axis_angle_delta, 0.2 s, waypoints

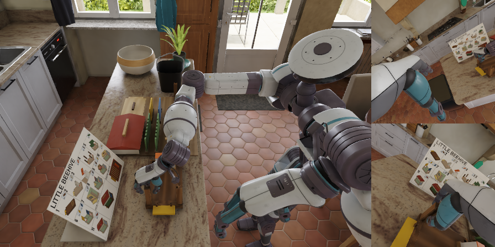R 777 169 1082, 4 0 -100, 99 -11 4, 21, tips 21 29 153, 22 88 155, 9 54 86. L 525 543 1493, 0 0 -100, -100 0 0, 119, tips 21 14 152, 30 -130 154, 6 -130 154. Base. Camera 712 767 1986, -12 -74 -66, -99 14 2

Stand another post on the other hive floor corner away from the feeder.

right position: 0.0 0.0 1.2; rotation: 0.72 0.59 -0.38 0.1; gripper: 2.1; thumb: 0.0 0.0 0.0; index: 0.0 -0.1 0.0; middle: 0.0 0.0 0.4
left position: 0.0 0.0 -0.1; rotation: -0.41 -0.52 0.75 0.1
base: 0.0 0.1 0.0
